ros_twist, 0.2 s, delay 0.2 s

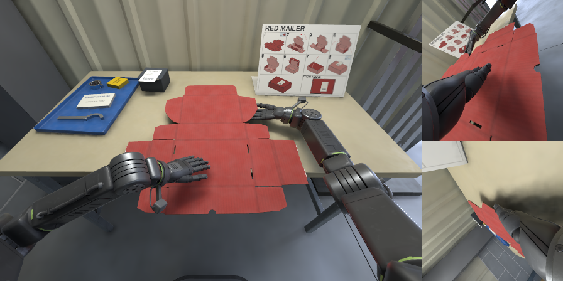R 708 -173 876, 32 74 58, 34 48 -81, 26, tips 46 87 62, 22 122 80, 4 129 86, -14 120 84, -34 103 71. L 390 74 786, 6 -6 -100, -67 74 -8, 25, tips 47 -87 62, 22 -121 81, 3 -128 86, -15 -122 82, -33 -105 70. Base. Head 0 47. Camera 133 0 1259, 68 0 -73, 0 -100 0

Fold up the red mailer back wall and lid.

right_twist: {linear: {x: 0.000, y: -0.002, z: 0.000}, angular: {x: 0.00, y: 0.00, z: 0.00}}
right_gripper: {position: 0.025}
right_thumb: {thumb_x: 0.000, thumb_y: 0.000, thumb_z: 0.000}
right_index: {index_x: 0.000, index_y: 0.000, index_z: 0.000}
right_middle: {middle_x: 0.000, middle_y: 0.000, middle_z: 0.000}
right_ring: {ring_x: 0.001, ring_y: -0.005, ring_z: 0.008}
right_little: {little_x: 0.000, little_y: 0.000, little_z: 0.000}
left_twist: {linear: {x: 0.005, y: -0.018, z: -0.069}, angular: {x: -0.03, y: -0.05, z: 0.18}}
left_gripper: {position: 0.025}
left_thumb: {thumb_x: 0.000, thumb_y: 0.000, thumb_z: 0.000}
left_index: {index_x: 0.000, index_y: 0.000, index_z: 0.000}
left_middle: {middle_x: 0.000, middle_y: 0.000, middle_z: 0.000}
left_ring: {ring_x: 0.000, ring_y: 0.000, ring_z: 0.000}
left_little: {little_x: 0.000, little_y: 0.000, little_z: 0.000}
cmd_vel: {linear: {x: 0.000, y: 0.000}, angular: {z: 0.00}}
head: {pan: 0.00, tilt: 0.00}
